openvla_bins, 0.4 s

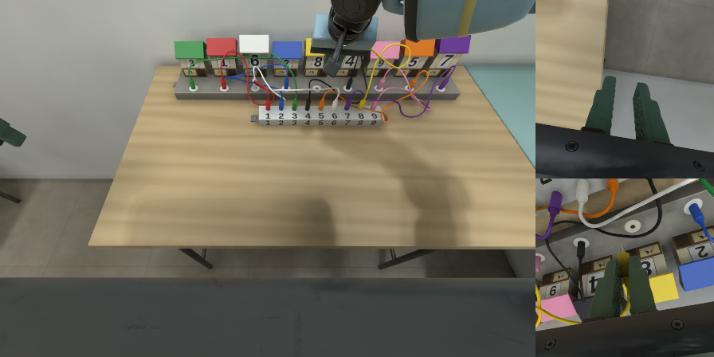R 146 -265 520, 6 3 100, -99 -10 7, 10. L -392 -62 335, 0 43 90, -100 -7 4, 20. Base. Head 0 60. Camera 445, 0 -50 -87

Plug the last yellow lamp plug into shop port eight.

122 120 160 164 120 110 0 128 128 128 128 128 128 46 128 128 128 128 128
